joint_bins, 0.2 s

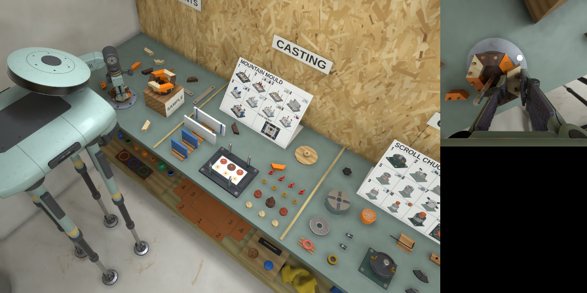R joints -107 103 65 133 64 98 -1, 475 187 79, 0 0 -100, -50 -87 0, 23. Torso joints 605. Base. Camera -208 -934 1318, 49 33 -81, 62 -78 5

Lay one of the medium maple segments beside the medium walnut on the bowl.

128 128 128 128 128 128 128 81 128 128 128 128
